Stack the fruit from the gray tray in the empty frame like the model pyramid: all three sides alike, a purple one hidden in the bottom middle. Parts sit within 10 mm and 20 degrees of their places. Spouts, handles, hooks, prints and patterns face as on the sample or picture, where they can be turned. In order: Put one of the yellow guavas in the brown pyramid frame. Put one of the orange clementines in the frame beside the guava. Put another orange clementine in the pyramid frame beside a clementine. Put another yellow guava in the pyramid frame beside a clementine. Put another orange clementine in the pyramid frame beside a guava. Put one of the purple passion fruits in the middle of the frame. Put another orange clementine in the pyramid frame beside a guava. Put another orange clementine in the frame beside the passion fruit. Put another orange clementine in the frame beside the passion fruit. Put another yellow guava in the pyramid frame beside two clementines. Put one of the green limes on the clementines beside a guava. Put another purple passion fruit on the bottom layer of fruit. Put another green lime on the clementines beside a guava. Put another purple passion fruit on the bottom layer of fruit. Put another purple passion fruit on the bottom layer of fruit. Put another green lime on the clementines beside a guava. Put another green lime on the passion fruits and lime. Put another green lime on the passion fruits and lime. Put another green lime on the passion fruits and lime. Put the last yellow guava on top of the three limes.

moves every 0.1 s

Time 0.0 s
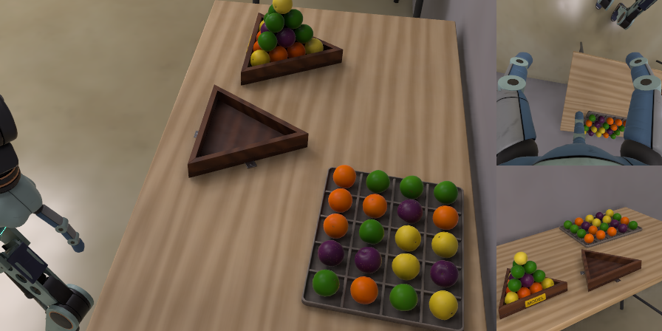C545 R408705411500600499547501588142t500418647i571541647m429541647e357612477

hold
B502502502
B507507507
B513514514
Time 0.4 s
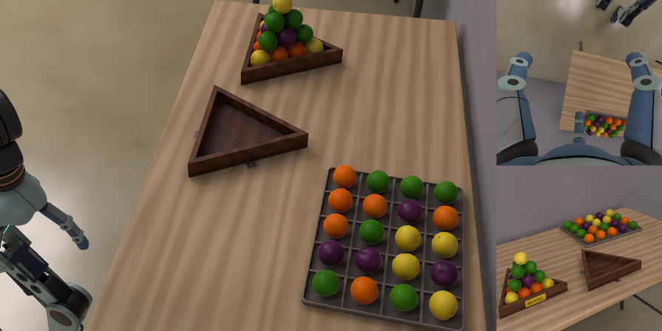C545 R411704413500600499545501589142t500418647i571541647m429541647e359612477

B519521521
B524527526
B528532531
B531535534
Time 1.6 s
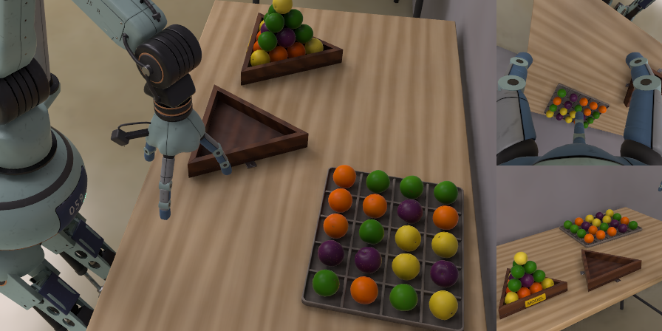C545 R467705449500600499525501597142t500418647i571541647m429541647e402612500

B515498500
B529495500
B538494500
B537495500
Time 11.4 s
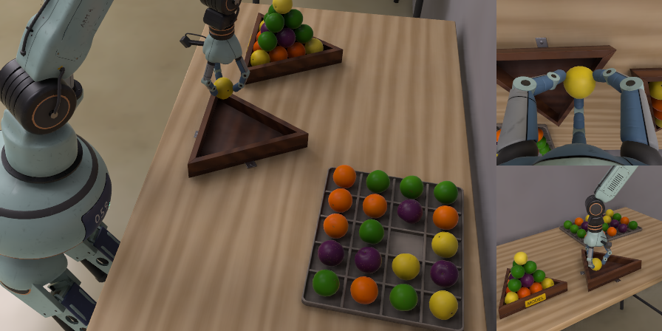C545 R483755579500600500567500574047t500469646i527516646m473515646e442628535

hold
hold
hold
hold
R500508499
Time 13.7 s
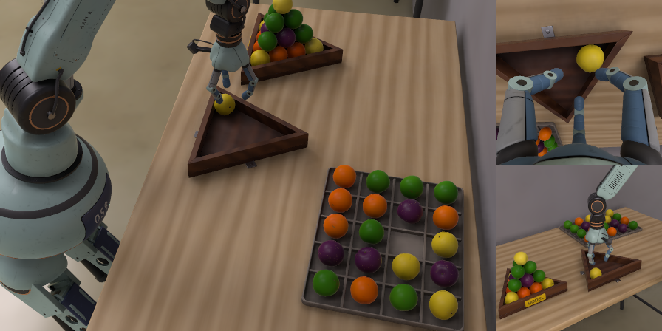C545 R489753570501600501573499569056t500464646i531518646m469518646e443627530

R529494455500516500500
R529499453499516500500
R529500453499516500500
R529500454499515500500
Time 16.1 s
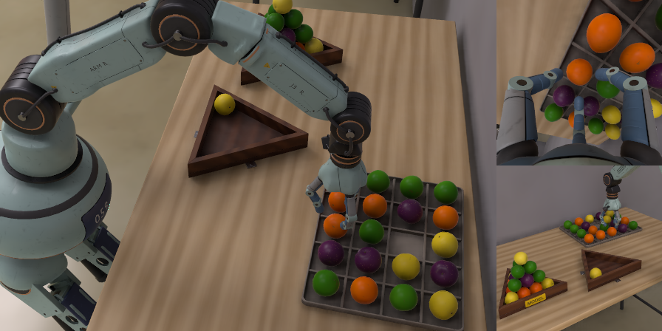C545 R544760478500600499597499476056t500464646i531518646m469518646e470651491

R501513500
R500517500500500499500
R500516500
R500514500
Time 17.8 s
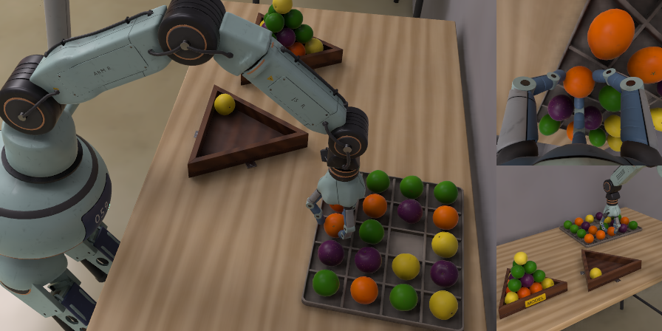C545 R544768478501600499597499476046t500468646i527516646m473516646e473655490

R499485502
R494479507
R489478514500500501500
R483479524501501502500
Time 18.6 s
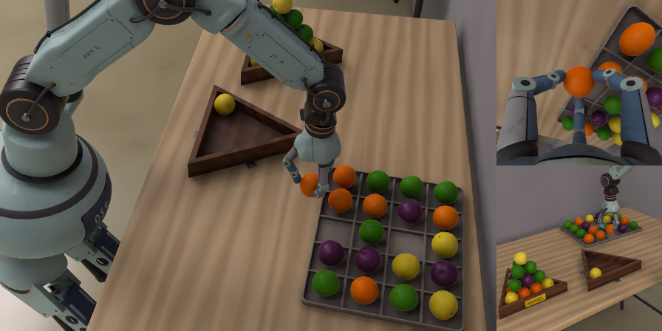C545 R530755498497600501596503471046t500468646i527516646m473516646e463639500

R468495543502504504500
R467496543502504504500
R467496545502504505500
R468496544502504505500
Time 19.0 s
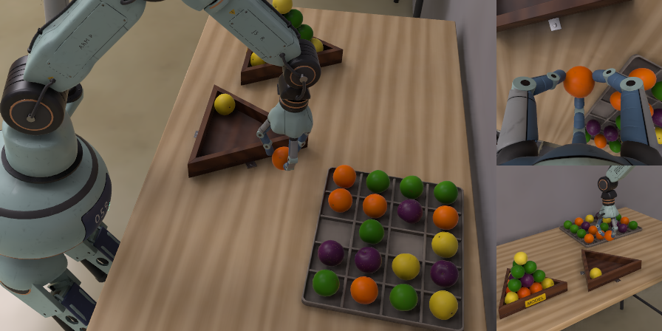C545 R516753517492600503593509465046t500468646i527516646m473516646e456633507

R468496544502504504500
R468496543502504504500
R467496543502504505500m509493497
R467496543502505505500
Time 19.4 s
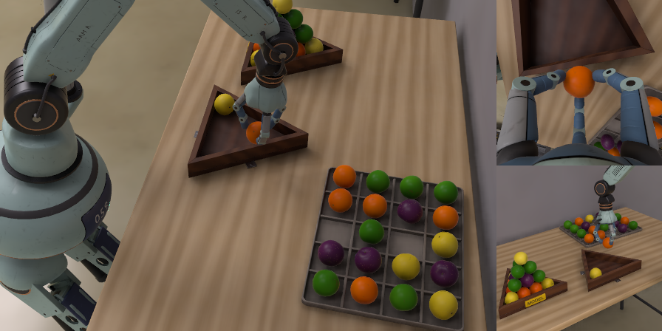C545 R502752537486599506590515460046t500468646i527516646m473515646e451629514

R468496543502505504500
R468497543502504504500
R468500542502504504500
R473504537502503503500
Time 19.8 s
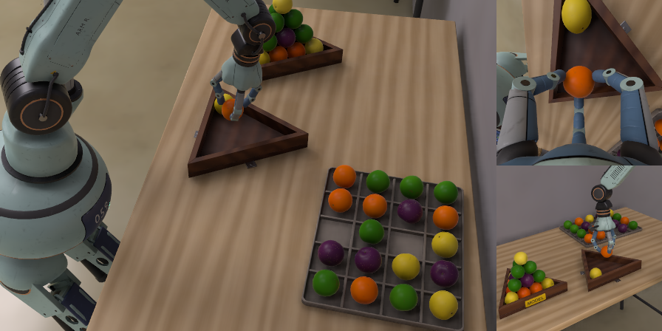C545 R488751556481598510586521454046t500468646i527516646m473515646e446627521

R478509530
R487513519501501501500
R494515509
R498510502
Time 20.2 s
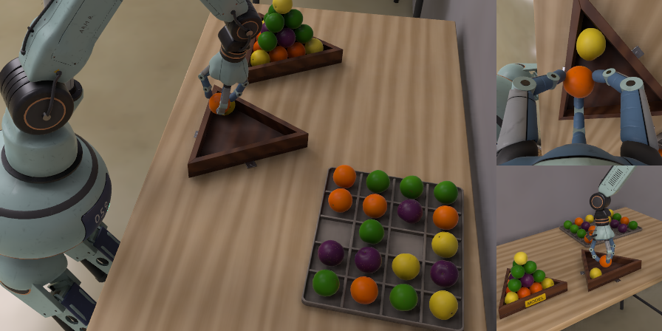C545 R482756565480597511585523453046t500468646i527516646m473515646e447629526

hold
R500500500
hold
hold
hold
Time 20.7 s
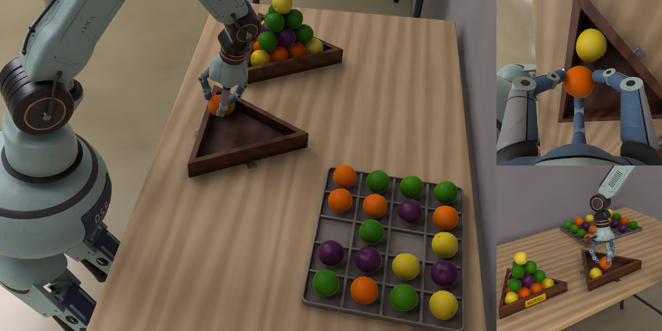C545 R482757565480597511585523453046t500468646i527516646m473515646e448629526

R500506500
R501514500
R501517500500500501500
R501516500i492494498m509494497
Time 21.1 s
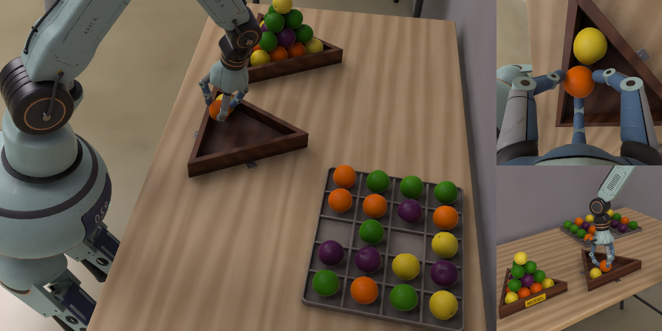C545 R482762565479597511585524453046t500468646i527516646m473515646e451632528

R500513499
R500510499t500506498i494496498m507496497
R500506500t500502499i498499499m502499499
Rt500499500i501501500m499500500
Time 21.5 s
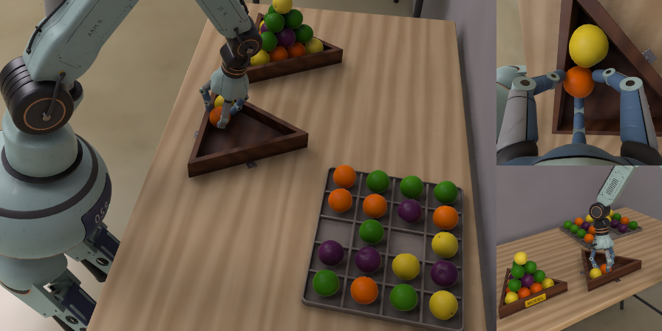C545 R482766565479597511585524453047t500468646i527515646m473515646e453634529

R500501500t500497500i503502500m497501500
Rt500497500
Rm498501500
Rm498501500
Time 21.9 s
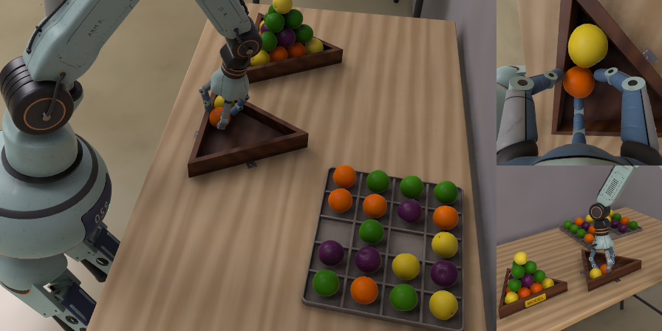C545 R482766565479597512585524453053t500465646i530517646m470516646e453634529

R501498499t500499500i501501500m498501500
R502491498i501501500m499501500
R506483496i501501500
R515478487499501499500
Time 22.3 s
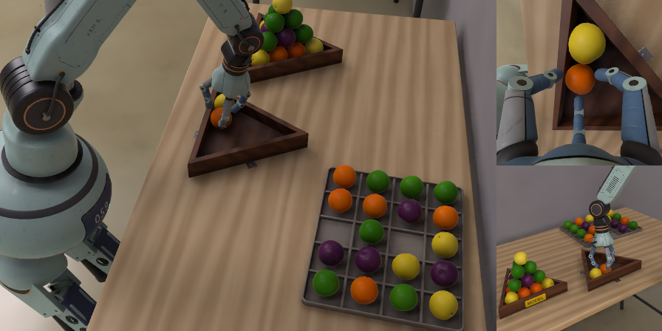C545 R483763564479597512585524453056t500464646i531518646m469517646e452632527

R524477477499502499500i501500500m500501500
R532482469498503498500
R537489464497505497500
R538494463497506496500
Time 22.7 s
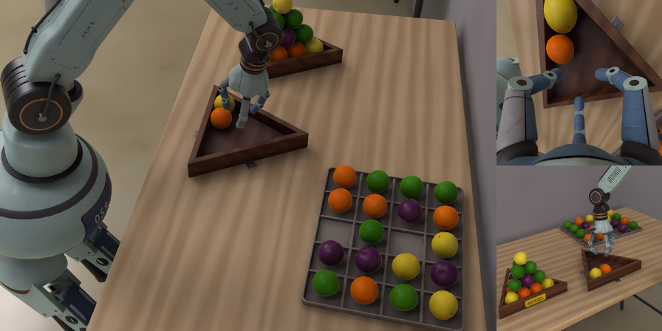C545 R496755552483598510583520448056t500464646i531518646m469518646e452630520

R539497461497506496500
R538498461497505496500
R538498462497505496500
R539498462497506495500
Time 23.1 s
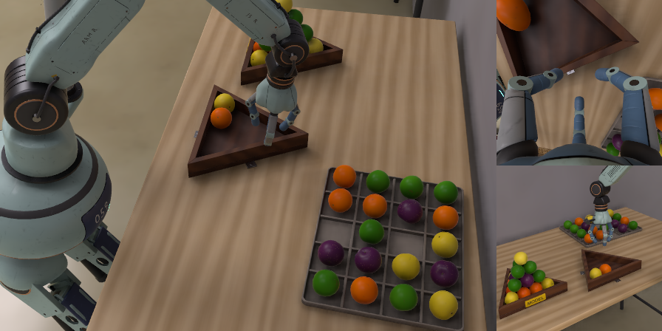C545 R512754534489599507579514441056t500464646i531518646m469518646e456633513

R538499462497506495500
R537499462497506496500
R538498462496506496500
R539499462496505496500
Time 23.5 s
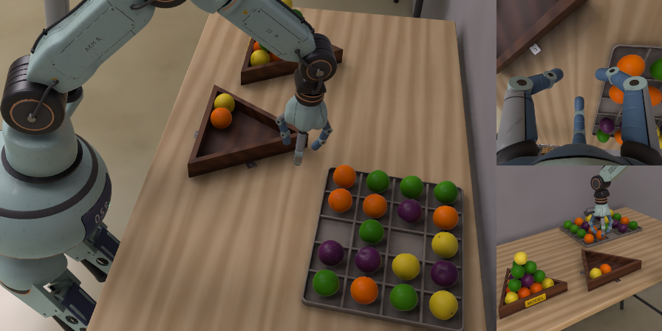C545 R529753517495600504574506433056t500464646i531518646m469518646e462639507

R538500463497505496500
R538503463497505496500
R535507465498504496500
R525515475499503498500
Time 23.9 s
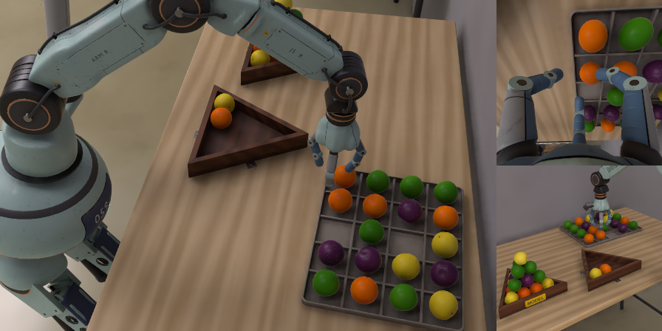C545 R545754500500600500570500428056t500464646i531518646m469518646e469648501

R514519486499501499500
R506513495
hold
hold
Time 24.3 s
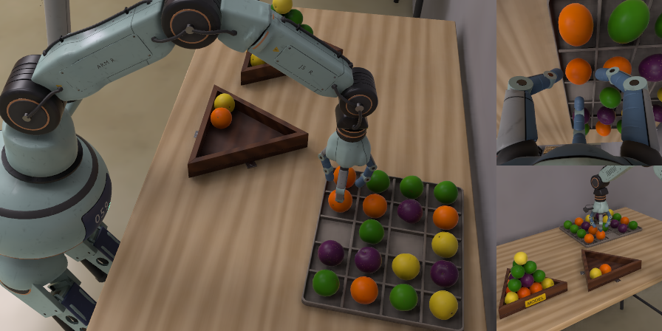C545 R549759496500600499569499427056t500464646i531518646m469518646e473653500

hold
hold
R500507500
R500513500
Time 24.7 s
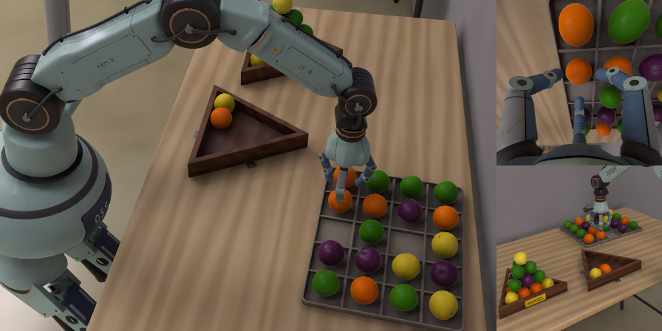C545 R549760496501600499569499428056t500464646i531518646m469518646e473653500

R500517500500501500500
R500517500
R499514500
R500510500t500504500i496498500m503498500
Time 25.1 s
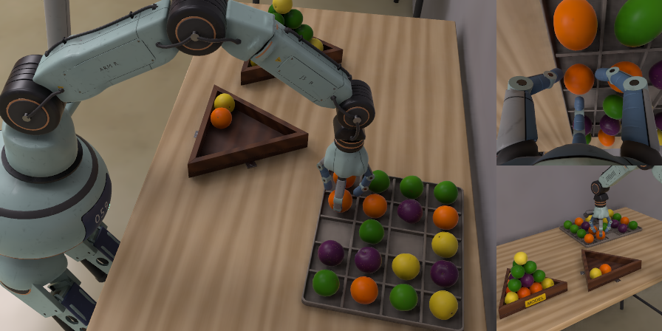C545 R548767496500600499568499427056t500464646i531518646m469518646e475657499

R500506500
R500503500t500504500m503498500
Rt500504500i497498500m503498500
Rt500501500
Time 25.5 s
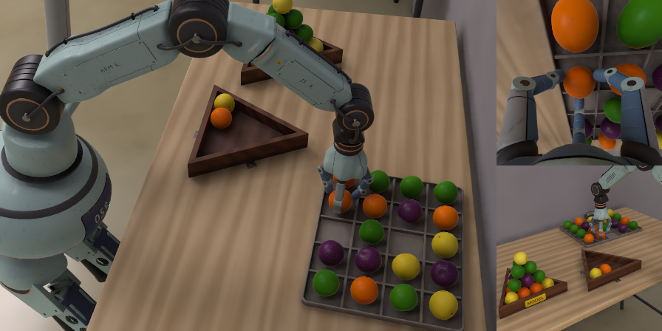C545 R548769496501600499568499427050t500468646i529517646m471517646e476658499

Rt500504499i493496498m506496498
Rt500508497i489494496m510494496
Rm510494496
Rm510495497
hold
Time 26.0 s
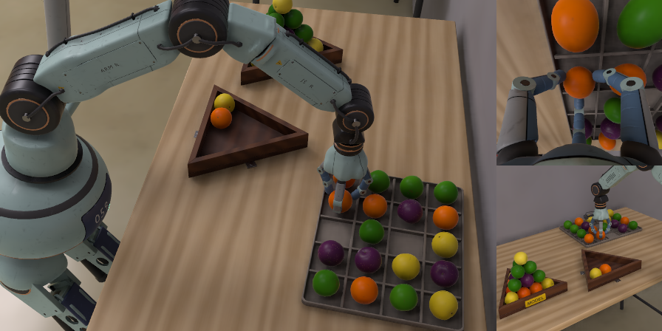C545 R548769496501600499568499427047t500469646i527516646m472516646e476658499

R500498500t500507498i491494497
R500495500
R500490501
R499486502
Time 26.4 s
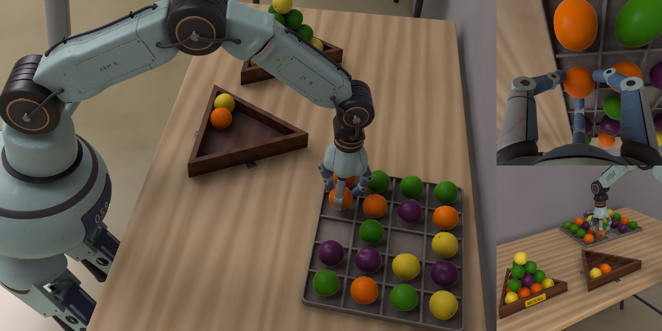C545 R548766496501600499568499427047t500469646i527516646m473516646e475656500

R494481505
R488479509
R479480515501502501500
R471483521503503502500
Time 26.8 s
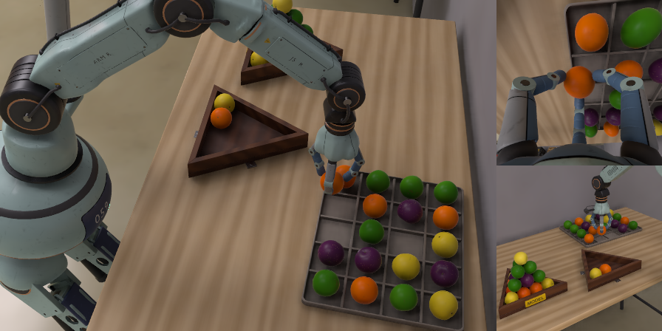C545 R542758502500600500567500426046t500469646i527515646m473516646e470648501

R465487527504503503500
R461491530504503503500
R459494532503504503500
R459495531503504503500
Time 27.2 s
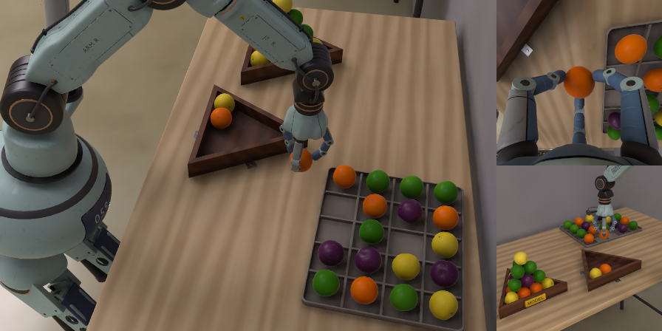C545 R525754515497600505563506422046t500469646i527515646m473516646e461637505

R458495531504504504500
R459495531505504504500
R459496531504503504500
R459496530504503503500
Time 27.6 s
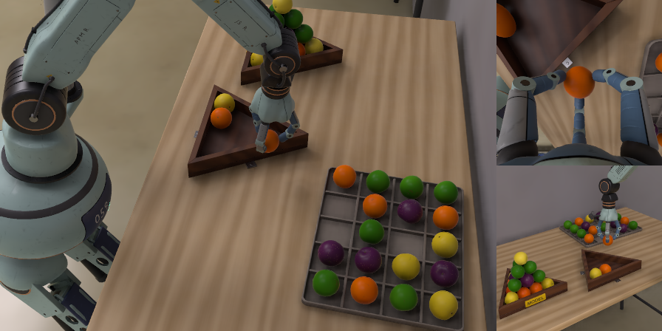C545 R507752529493599512558513420046t500469646i527515646m473516646e452629509

R458495531504504503500
R458495531504504503500
R460497531504503504500
R460500530504503504500
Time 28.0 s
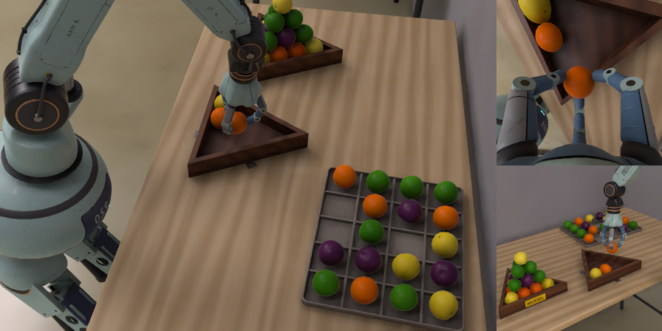C545 R489751544490598518553520418046t500469646i527515646m473516646e443623512

R466505526503503503500
R473509520502502502500
R483512513
R493514506
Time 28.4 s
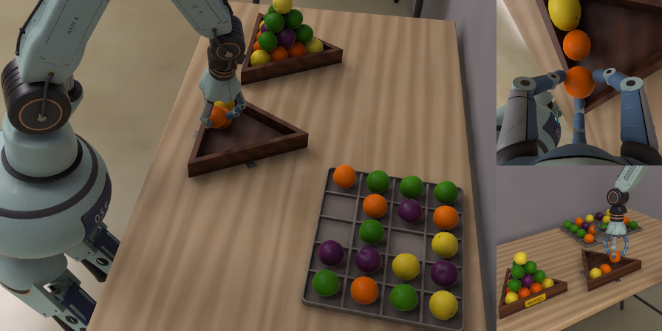C545 R479755552488597520551523417046t500469646i527515646m473516646e441622516

R499509502
R500503500
hold
hold
R500500500
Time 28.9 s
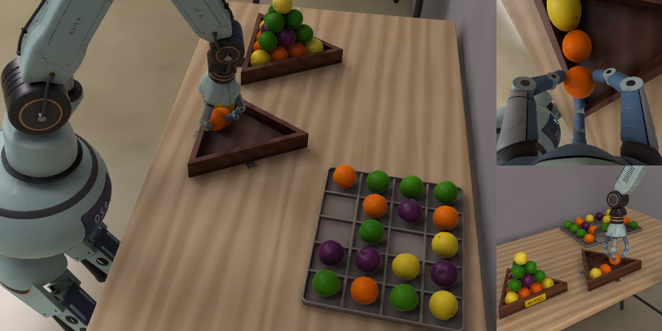C545 R479757552488597520551523417046t500469646i527515646m473516646e443623516

hold
hold
R500507499
R500514499i490495497m508494497
R500517499
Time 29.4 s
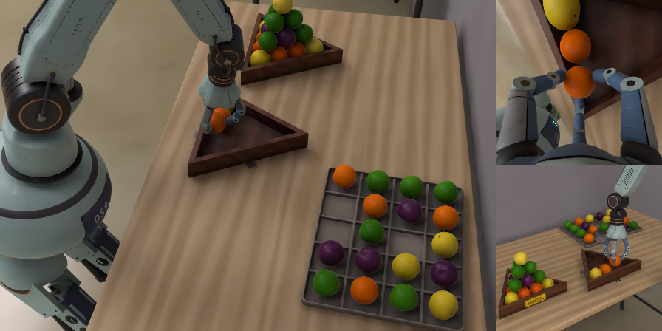C545 R479760552488597520551523417046t500469646i527515646m473516646e445625517

R500516499
R500513499
R500509500t500505499i493496498m507496498
R500505500t500502499i498499499m502499499
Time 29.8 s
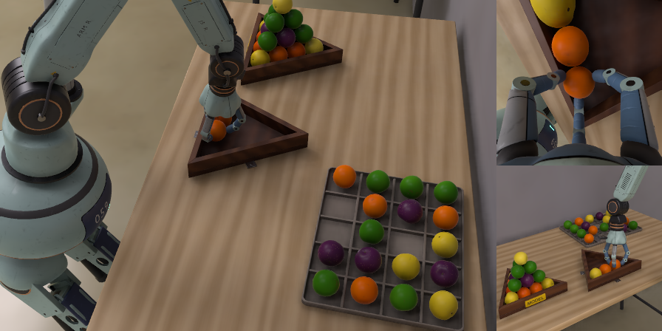C545 R479766551488597520551523417047t500469646i527516646m473515646e449628519

R500503500t500499500i501501500m499501500
Rt500497500i503502500m497502500
Rm498501500
hold
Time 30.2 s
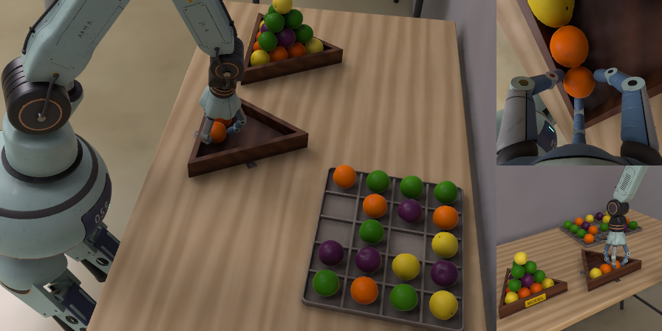C545 R479766551488597520551523417053t500466646i530517646m470517646e450629519

Rt500499500i501501500
R500499500t500498500i501501500m499501500
R501492498i501501501m499501501
R504484495i501500501
R512478487500501499500
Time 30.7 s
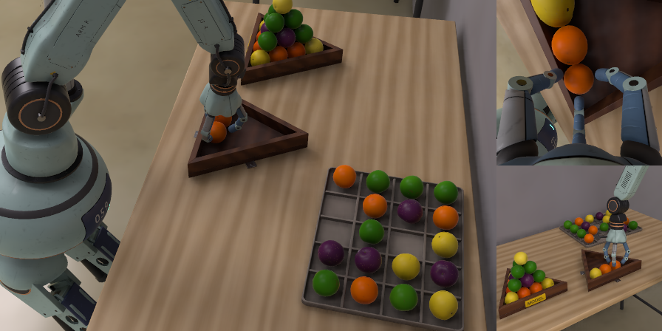C545 R480763550488597520551523417056t500464646i531518647m469518647e447627517

R522476477500502499500i501500500
R530482469499503498500t500500501
R534489465497504497500
R536494464496505497500
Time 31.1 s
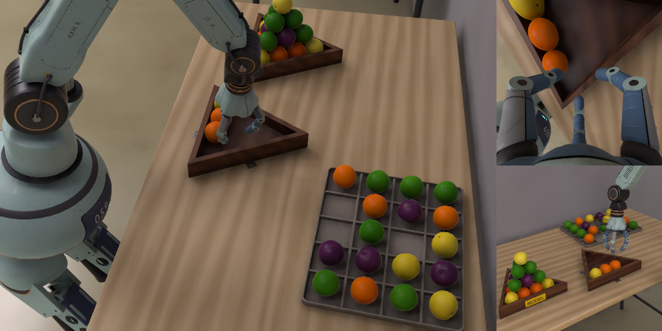C545 R492755538492598519548521415057t500464647i532518647m469518647e445624511

R537497463497506497500
R537499463497506496500
R537499463496506496500
R537498463496506496500
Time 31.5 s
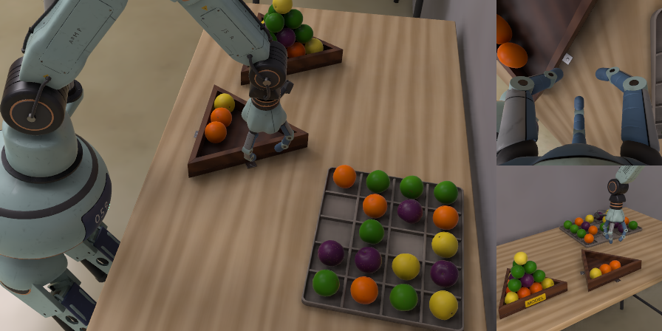C545 R508754521498599515541514410057t500464647i532519647m469518647e450627505

R536498463497506496500
R537498462497505495500
R537499463496505496500
R537499463496506496500
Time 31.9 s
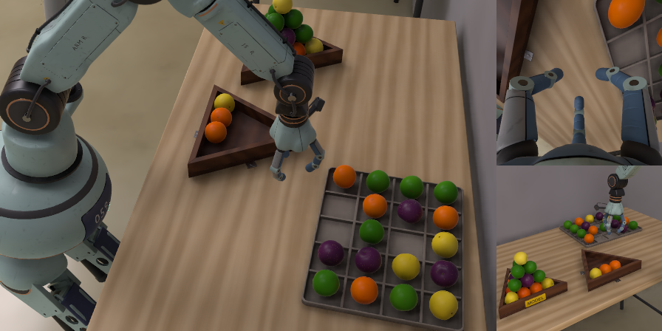C545 R523753504505599510534508406057t500464647i532519647m469518647e455632500

R537498464496506496500
R537498463497506496500
R537499463497506496500
R537499463496506495500
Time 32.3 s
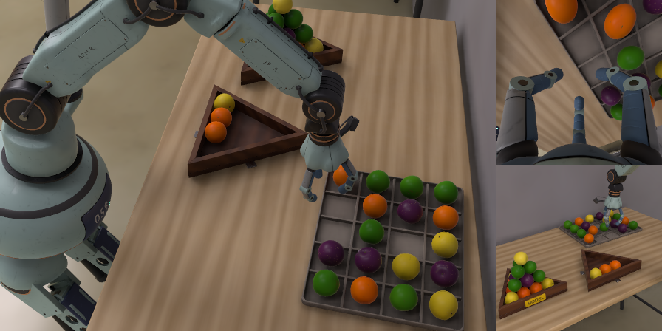C545 R539752487510599505525503403057t500464647i532519647m469518647e462640494

R537498463496505495500
R537498463497505496500
R537499463497506496500
R537499463496506496500
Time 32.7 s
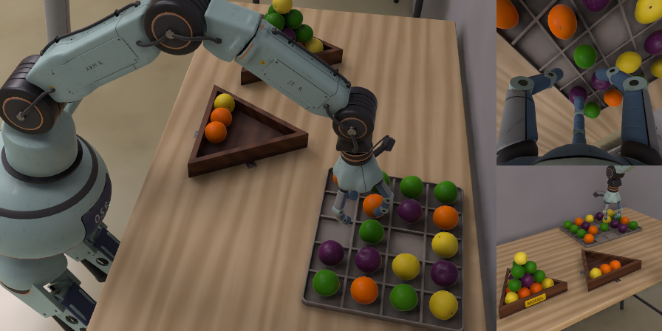C545 R555752470516599499517497402057t500464647i532519647m469518647e469650488

R537500464496506496500
R536504465497505496500
R534509467498503497500
R526515476499502498500
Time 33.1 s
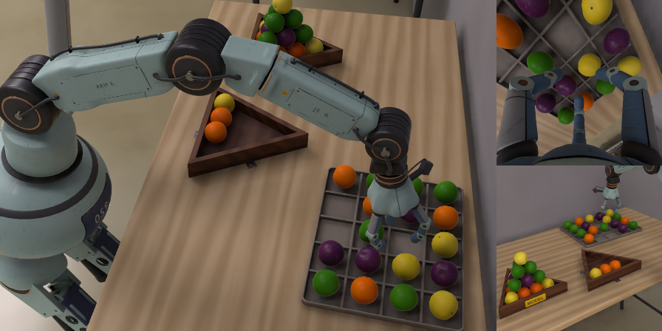C545 R570753454520598494510492401057t500464647i532519647m469518647e477668481

R516519486
R507512495
hold
hold
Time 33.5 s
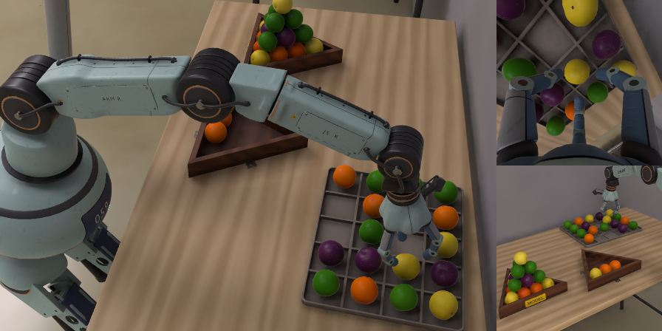C545 R574758450521598494509492401057t500464647i532519647m469518647e480678479

hold
hold
R501508500
R502515500
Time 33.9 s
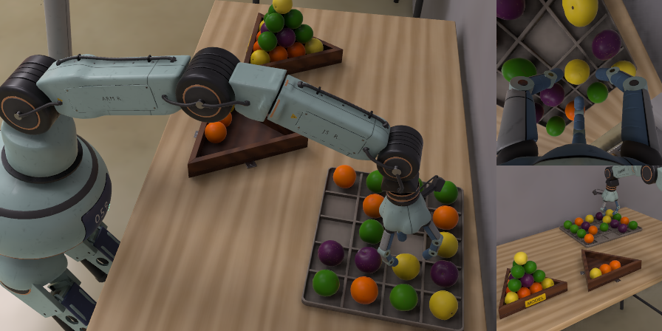C545 R574759450521598493509491401057t500464647i532519647m469518647e480678479

R503520499
R503519499
R502517500499499500500
R502512500t500506500i496497500m505497500
